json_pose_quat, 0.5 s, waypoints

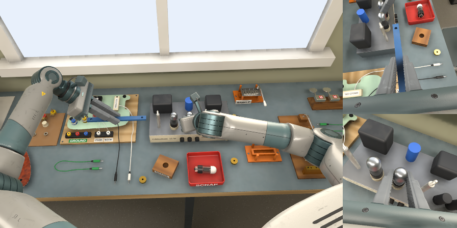R 673 115 115, 65 20 -73, 29 -96 0, 27. L 618 380 192, 2 -64 -76, -100 -3 0, 15. Base. Camera 39 163 957, 61 2 -79, 0 -100 -3
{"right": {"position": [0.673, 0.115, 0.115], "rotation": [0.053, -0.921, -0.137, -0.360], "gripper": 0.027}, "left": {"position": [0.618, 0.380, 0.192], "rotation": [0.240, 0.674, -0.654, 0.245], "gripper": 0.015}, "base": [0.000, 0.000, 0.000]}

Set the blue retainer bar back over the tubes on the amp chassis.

{"right": {"position": [0.674, 0.116, 0.118], "rotation": [0.052, -0.924, -0.139, -0.353], "gripper": 0.000}, "left": {"gripper": 0.000}}
